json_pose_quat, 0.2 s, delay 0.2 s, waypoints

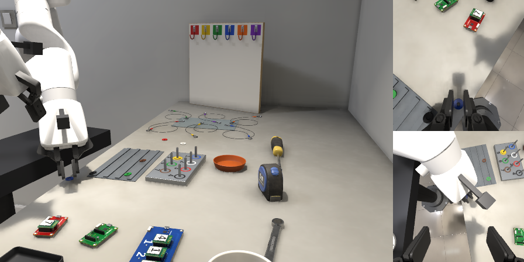R 452 -190 189, -6 43 -90, 100 1 -6, 89. L 473 -101 38, 35 -34 -88, -70 -71 0, 17. Camera 1025 -657 336, -38 88 -28, 92 39 0
{"right": {"position": [0.452, -0.190, 0.189], "rotation": [0.176, -0.690, -0.689, -0.135], "gripper": 0.089}, "left": {"position": [0.473, -0.101, 0.038], "rotation": [0.093, 0.896, -0.366, 0.232], "gripper": 0.017}}

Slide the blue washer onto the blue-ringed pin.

{"right": {"position": [0.452, -0.190, 0.188]}, "left": {"position": [0.504, -0.067, 0.061], "rotation": [0.093, 0.897, -0.364, 0.232], "gripper": 0.015}}
